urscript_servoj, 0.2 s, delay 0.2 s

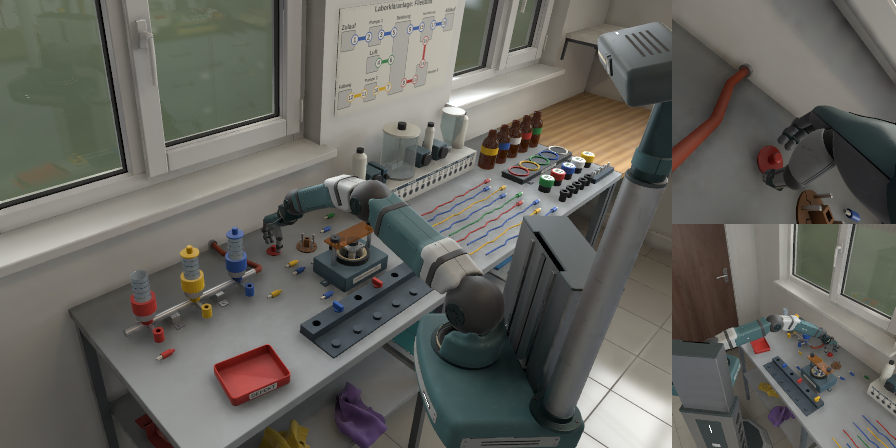R joints 59 72 50 20 0, 471 -649 36, 0 0 -100, 52 -85 0, 44, tips 15 17 125, 21 76 126, 4 75 125. Torso joints 653. Base. Camera 420 813 1025, -8 -85 -53, -100 7 5
servoj([1.0264, 1.2623, 0.8772, 0.3523, -0.0013])
rq_move(139)
set_thumb([0.015, 0.017, 0.125])
set_index([0.021, 0.076, 0.126])
set_middle([0.004, 0.075, 0.125])
set_torso([0.653])
set_base([0.000, 0.000, 0.0000])

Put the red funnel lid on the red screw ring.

servoj([1.0265, 1.2763, 0.8681, 0.3477, -0.0014])
rq_move(168)
set_thumb([0.015, 0.024, 0.124])
set_index([0.021, 0.069, 0.125])
set_middle([0.004, 0.070, 0.124])
set_base([0.000, 0.000, -0.0005])
